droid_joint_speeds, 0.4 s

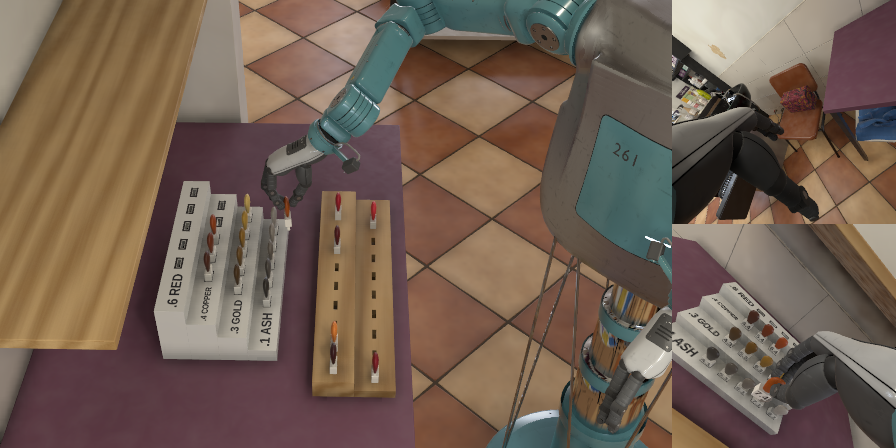R joints -20 73 1 113 25 -65 81, 378 -524 178, 5 -5 -100, 71 -70 7, 5, tips 15 37 124, 24 57 125, 7 58 125. L joints 27 33 -36 140 19 -109 51, 373 169 269, 0 0 -100, -100 0 0, 96, tips 15 12 123, 21 -106 124, 4 -106 125. Torso joints 479. Base. Camera 1169 433 1247, -51 -54 -67, -72 69 0

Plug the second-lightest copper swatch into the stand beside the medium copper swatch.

[0.77, -0.02, -0.38, -0.81, 0.39, 0.34, -0.68, 1.00, 0.000, 0.000, 0.000, 0.000, 0.000, 0.000, 0.000, 0.000, 0.000, 0.00, 0.00, 0.00, 0.00, 0.00, -0.01, 0.00, 0.00, 0.000, 0.000, 0.000, 0.000, 0.000, 0.000, 0.000, 0.000, 0.000, -0.001, 0.000, 0.000, 0.000]
